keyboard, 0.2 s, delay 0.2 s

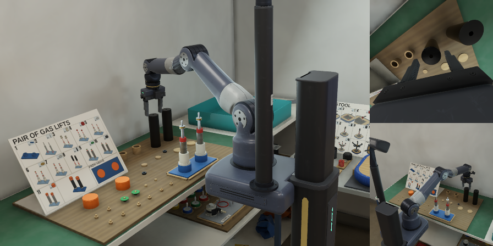R -184 579 1959, -6 99 8, 78 0 63, 66. Base. Camera 1589, -2 31 95, 100 6 0

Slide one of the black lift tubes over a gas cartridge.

> a1 f12 w1 x40
